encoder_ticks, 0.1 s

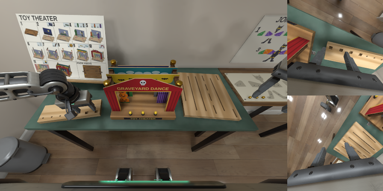R joints 85 92 -68 129 -79 103 -97, 289 -365 283, -1 0 -100, 71 70 -1, 60. L joints 85 67 -108 123 -112 69 -109, 368 270 98, 13 2 -99, -17 99 -1, 59. Torso joints 423. Base. Head 0 52. Camera 115 0 529, 61 0 -79, 0 -100 0
3014,3098,1272,3511,1149,3223,946,60,3016,2810,814,3446,776,2834,803,59,423,0,0,2048,2049,2640

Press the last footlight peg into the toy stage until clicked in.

3014,3098,1272,3511,1149,3223,946,60,3032,2786,836,3315,902,2864,709,59,423,0,0,2048,2048,2640
